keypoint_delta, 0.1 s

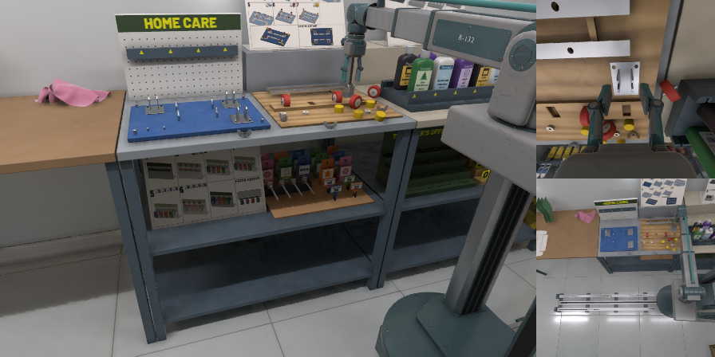R 329 324 1402, -1 100 0, 96 1 28, 45. Base. Camera 1202, 1 49 87, 100 -1 0

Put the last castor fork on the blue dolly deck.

R499515500502500500502500500
